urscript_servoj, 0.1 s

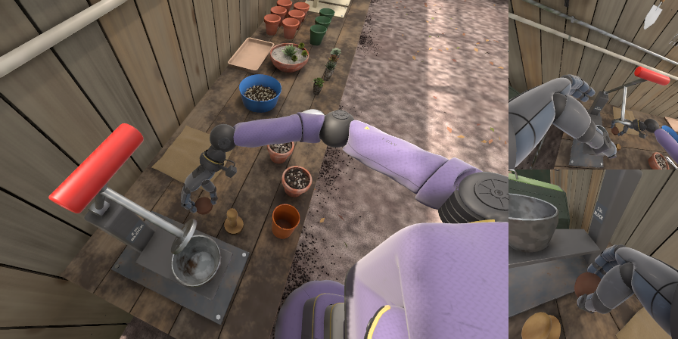R joints 80 45 -76 66 107 -55 -11, 618 -264 135, -18 33 -93, 88 48 0, 41, tips 17 11 106, 26 67 106, 7 67 106. L joints 93 25 -39 100 -108 86 -84, 516 49 505, 0 -84 -54, -98 -10 15, 83, tips 17 11 104, 26 -92 107, 7 -92 107. Torso joints 363. Camera 433 -16 741, 8 -54 -84, -98 -18 2
servoj([1.3877, 0.7847, -1.3245, 1.1587, 1.8706, -0.9571, -0.1865]) # right
rq_move(128) # right
set_thumb([0.017, 0.011, 0.106]) # right
set_index([0.026, 0.067, 0.106]) # right
set_middle([0.007, 0.067, 0.106]) # right
servoj([1.6277, 0.4363, -0.6767, 1.7370, -1.8869, 1.4956, -1.4679]) # left
rq_move(0) # left
set_thumb([0.017, 0.011, 0.104]) # left
set_index([0.026, -0.092, 0.107]) # left
set_middle([0.007, -0.092, 0.107]) # left
set_torso([0.363])

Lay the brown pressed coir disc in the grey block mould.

servoj([1.5031, 0.8331, -1.3977, 1.3128, 1.8239, -0.9286, 0.0390]) # right
rq_move(173) # right
set_thumb([0.017, 0.024, 0.104]) # right
set_index([0.026, 0.057, 0.104]) # right
set_middle([0.007, 0.063, 0.106]) # right
servoj([1.6298, 0.4359, -0.6763, 1.7363, -1.8863, 1.4968, -1.4676]) # left
